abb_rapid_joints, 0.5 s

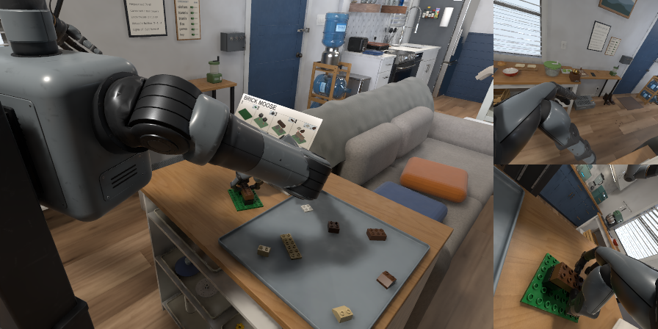R joints 38 50 -56 66 -63 68 54, 532 -159 39, 21 22 -95, -51 85 9, 14, tips 17 25 108, 26 66 109, 6 45 64, -14 43 57. L joints -28 78 64 134 -111 84 -73, 439 350 468, 66 -33 -67, -41 -91 5, 96, tips 17 13 122, 29 -106 123, 6 -107 125, -18 -107 121. Torso joints 754. Base. Camera -263 -501 617, 81 34 -48, 41 -91 4
T_ROB_R: MoveAbsJ [38.3,49.8,-55.9,65.6,-63.3,68.5,54.4], vmax, fine, tool0;
T_ROB_R: g_MoveTo 14.3;
T_ROB_R: Set_thumb [17.1,24.7,107.9];
T_ROB_R: Set_index [25.7,66.4,109.5];
T_ROB_R: Set_middle [5.6,44.8,63.6];
T_ROB_R: Set_ring [-13.6,43.0,56.7];
T_ROB_L: MoveAbsJ [-27.7,77.9,64.1,134.3,-111.0,84.0,-72.8], vmax, fine, tool0;
T_ROB_L: g_MoveTo 96.0;
T_ROB_L: Set_thumb [16.8,12.6,122.0];
T_ROB_L: Set_index [29.1,-106.0,123.5];
T_ROB_L: Set_middle [5.6,-106.9,124.6];
T_ROB_L: Set_ring [-18.0,-107.0,121.0];
Set_torso [754.4];
Set_base [0.0,0.0,0.0];

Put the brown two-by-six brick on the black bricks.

T_ROB_R: MoveAbsJ [38.2,48.0,-56.4,62.6,-63.3,68.4,52.6], vmax, fine, tool0;
T_ROB_R: g_MoveTo 0.0;
T_ROB_R: Set_thumb [21.1,46.9,98.8];
T_ROB_R: Set_index [23.7,43.5,95.6];
T_ROB_R: Set_middle [5.6,44.3,64.2];
T_ROB_R: Set_ring [-13.5,43.0,56.7];
T_ROB_L: MoveAbsJ [-27.6,78.6,63.6,133.9,-111.0,83.7,-72.5], vmax, fine, tool0;
Set_base [0.0,-0.1,0.0];
